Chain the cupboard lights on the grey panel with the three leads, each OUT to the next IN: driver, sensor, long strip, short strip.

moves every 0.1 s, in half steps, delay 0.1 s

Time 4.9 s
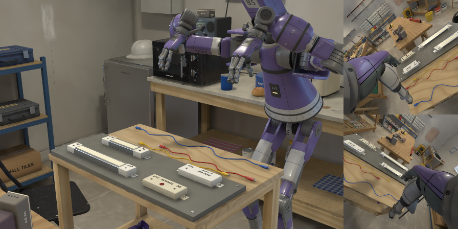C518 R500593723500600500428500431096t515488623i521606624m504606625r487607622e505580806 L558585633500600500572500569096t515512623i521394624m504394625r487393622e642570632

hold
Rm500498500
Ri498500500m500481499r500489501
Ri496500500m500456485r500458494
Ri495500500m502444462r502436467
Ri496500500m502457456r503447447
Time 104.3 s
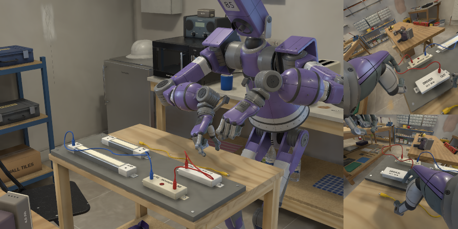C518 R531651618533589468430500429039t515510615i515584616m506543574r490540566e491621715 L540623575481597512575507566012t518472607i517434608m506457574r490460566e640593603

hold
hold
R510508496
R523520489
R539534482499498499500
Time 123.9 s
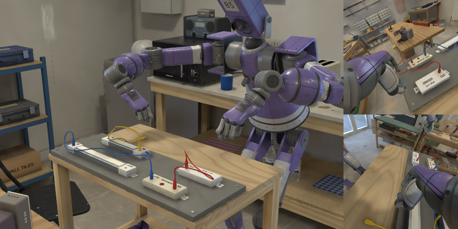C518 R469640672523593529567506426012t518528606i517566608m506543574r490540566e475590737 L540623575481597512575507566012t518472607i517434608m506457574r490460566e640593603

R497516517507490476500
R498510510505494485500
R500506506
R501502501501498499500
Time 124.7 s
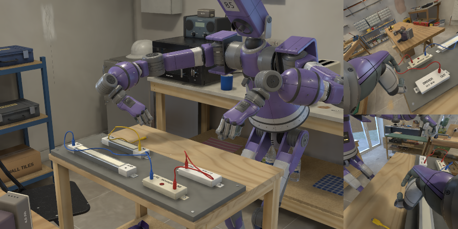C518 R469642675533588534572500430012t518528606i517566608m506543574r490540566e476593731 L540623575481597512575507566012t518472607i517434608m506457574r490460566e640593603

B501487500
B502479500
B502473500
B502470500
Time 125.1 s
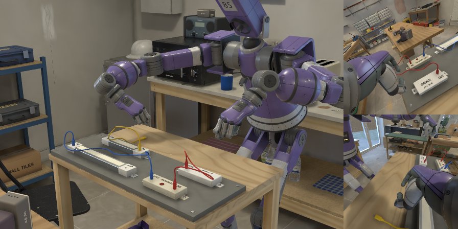C518 R465642679533588534572500430012t518528606i517566608m506543574r490540566e471593736 L536623579481597512575507566012t518472607i517434608m506457574r490460566e634593608

B502471500
B502475501
B502483501
B501491500
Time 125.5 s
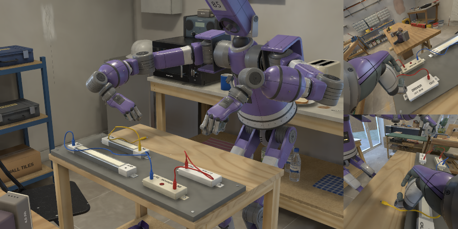C518 R456642687533588534572500430012t518528606i517566608m506543574r490540566e463593743 L527623587481597512575507566012t518472607i517434608m506457574r490460566e627593615

hold
hold
hold
hold
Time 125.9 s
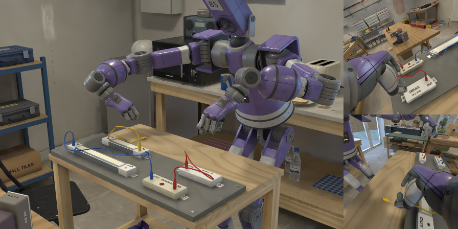C518 R455642687533588534572500430012t518528606i517566608m506543574r490540566e463593743 L527623588481597512575507566012t518472607i517434608m506457574r490460566e626593615

hold
R500498500500506500500 L494502511500504500500
R500494500500512500500 L490502524503512500500
R497488503500522500500 L478504543504522499500
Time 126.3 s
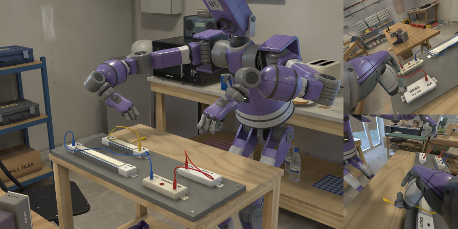C518 R455642687534588533570500428012t518528606i517566608m506543574r490540566e462593745 L526623589481597512576507564012t518472607i517434608m506457574r490460566e626594615

R497484503500528500500 L469506560506528497500
R496482504500534500500 L465508573507534499500
R497482503500536500500 L463508574507536499500
R497482503500538500500 L463508574507534499500
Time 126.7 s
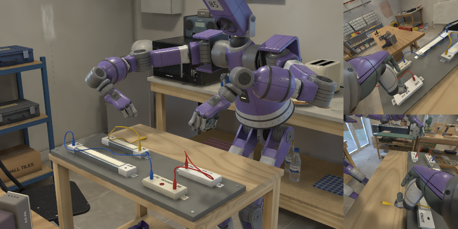C518 R455638688540588526553500415012t518528606i517566608m506543574r490540566e461592755 L520624602485597520588504547012t518472607i517434608m506457574r490460566e620596614

R497482503499538499500 L460510577509536497500
R496482504499538499500e500486558 L462510576509536497500e456508495
R497480503500538500500 L462508576507536499500
R499480504499538501500 L462506576507536499500
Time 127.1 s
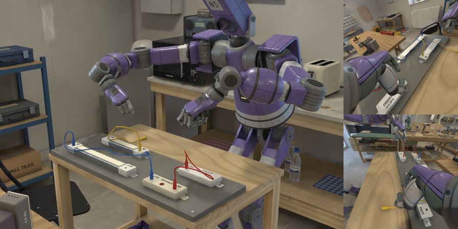C518 R454634688545588514528500404012t518528606i517566608m506543574r490540566e461589767 L512626618493596528597500523012t518472607i517434608m506457574r490460566e611598613

R499482504499536501500 L462510576507534499500
R497480503500538500500 L462510579509536497500
R497480503500536500500 L462510576509536497500
R499482504499536499500 L462508576507536499500
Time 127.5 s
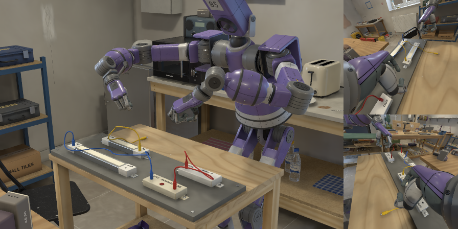C518 R454630688547588501502500400012t518528606i517566608m506543574r490540566e462588778 L505628635503594533600498497012t518472607i517434608m506457574r490460566e598601614

R499482504499536499500 L462508576507534499500e433508512
R499480504500536500500 L462510576507534499500e433506514
R500480503501538501500 L463514574507536499500
R500484503500536500500 L466530569507536499500
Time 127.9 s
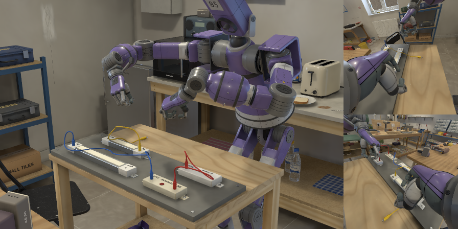C518 R454626688545588487472500404012t518528606i517566608m506543574r490540566e465585787 L497630653514592536595498468012t518472607i517434608m506457574r490460566e584603617

R500484503499532499500 L469546560506534497500
R500486503500526500500 L472568555507536499500
R499490501500518500500 L475578549507534499500
L477582545507534499500
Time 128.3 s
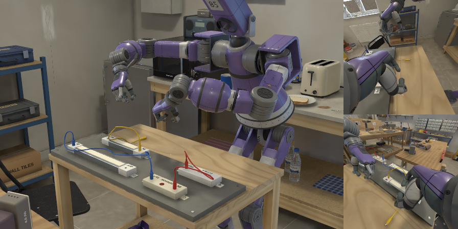C518 R454623688542588479456500410012t518528606i517566608m506543574r490540566e467584791 L492641663524590536585498448012t518472607i517434608m506457574r490460566e571610625

R500500500500502500500 L479574539506532497500
L485560531504524499500
L490538521503516500500
L496520510
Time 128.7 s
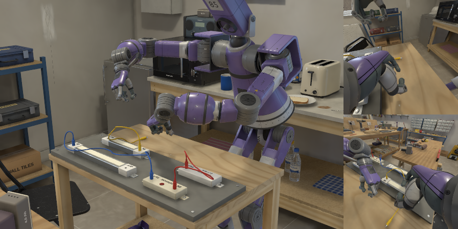C518 R453623688541588478454500411012t518528606i517566608m506543574r490540566e467584792 L489654671532588534573500432012t518472607i517434608m506457574r490460566e562616633

hold
hold
hold
hold
hold
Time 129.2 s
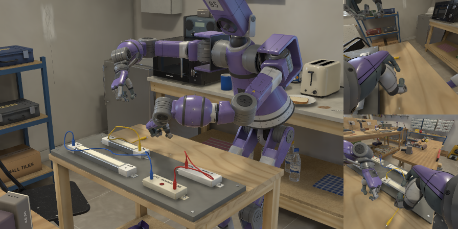C518 R453623688541588478454500411012t518528606i517566608m506543574r490540566e467584792 L488656671533588534572500430012t518472607i517434608m506457574r490460566e561616634

R501502499
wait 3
B500499500
B501494500
B503487500
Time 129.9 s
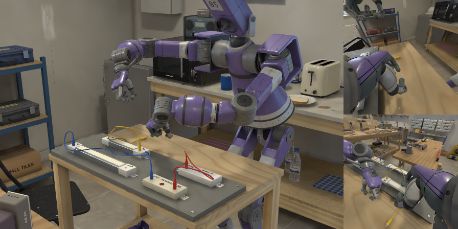C518 R454623688541588478454500411012t518528606i517566608m506543574r490540566e466584792 L488656671533588534572500430012t518472607i517434608m506457574r490460566e561616634

B505480500
B507474500
B508469500
B509465501
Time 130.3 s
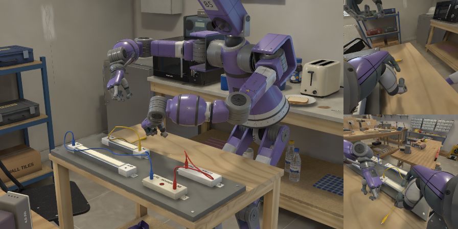C518 R446623693541588478454500411012t518528606i517566608m506543574r490540566e458584797 L481656676532588534572500431012t518472607i517434608m506457574r490460566e552616639

B509465501
B509464500
B509465500
B508468500
